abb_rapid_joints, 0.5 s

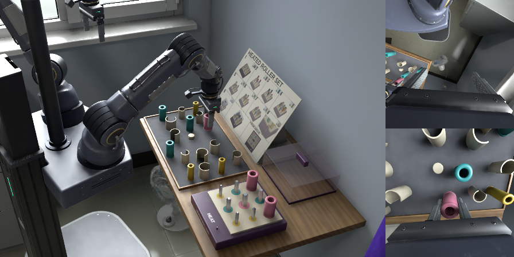R joints -4 56 4 82 -32 49 46, 550 -136 57, 0 0 -100, 30 95 0, 36. L joints -32 -15 -15 111 -23 90 19, 283 257 369, 0 0 -100, 0 100 0, 110. Torso joints 531. Base. Camera -458 -1268 1161, 51 62 -60, 78 -62 2
T_ROB_R: MoveAbsJ [-3.5,56.1,4.3,81.7,-31.7,48.9,46.2], vmax, fine, tool0;
T_ROB_R: g_MoveTo 35.5;
T_ROB_L: MoveAbsJ [-32.4,-15.2,-15.5,110.9,-23.1,90.2,18.9], vmax, fine, tool0;
T_ROB_L: g_MoveTo 110.0;
Set_torso [531.2];
Set_base [0.0,0.0,0.0];

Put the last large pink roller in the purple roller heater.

T_ROB_R: MoveAbsJ [-2.1,44.1,7.5,84.5,-29.8,58.1,42.7], vmax, fine, tool0;
T_ROB_R: g_MoveTo 25.5;
T_ROB_L: MoveAbsJ [-32.4,-15.2,-15.4,110.8,-23.1,90.3,18.9], vmax, fine, tool0;
Set_base [0.0,0.3,0.0];
